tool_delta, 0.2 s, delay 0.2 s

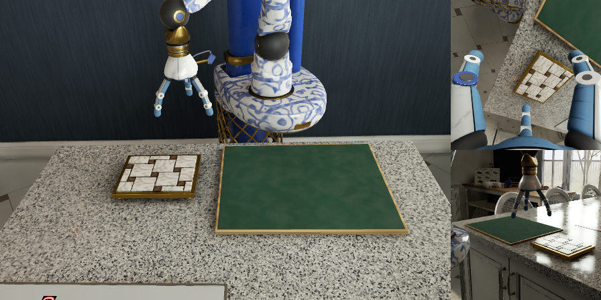R -140 524 999, 0 100 -1, -6 -1 -100, 142, tips 0 -83 147, 71 41 146, -71 41 146. Base. Camera 694, -3 56 82, 100 5 0

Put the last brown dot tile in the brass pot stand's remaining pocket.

done
